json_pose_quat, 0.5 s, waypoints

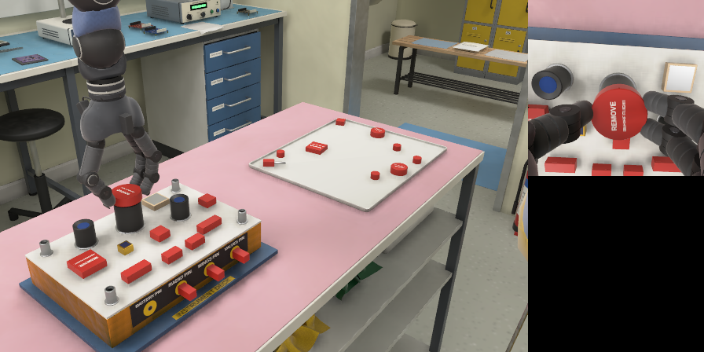R 816 103 155, -2 -1 -100, -5 -100 1, 46, tips 0 -33 176, 15 35 178, -15 35 178. Base. Camera 108 608 616, 54 -70 -46, -79 -61 0
{"arm": {"position": [0.816, 0.103, 0.155], "rotation": [0.007, 1.000, -0.024, -0.009], "gripper": 0.046, "thumb": [0.000, -0.033, 0.176], "index": [0.015, 0.035, 0.178], "middle": [-0.015, 0.035, 0.178]}, "base": [0.000, 0.000, 0.000]}

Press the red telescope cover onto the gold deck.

{"arm": {"position": [0.816, 0.103, 0.140], "rotation": [0.006, 1.000, -0.024, -0.004], "gripper": 0.031, "thumb": [0.000, -0.009, 0.168], "index": [0.015, 0.016, 0.173], "middle": [-0.015, 0.015, 0.173]}}
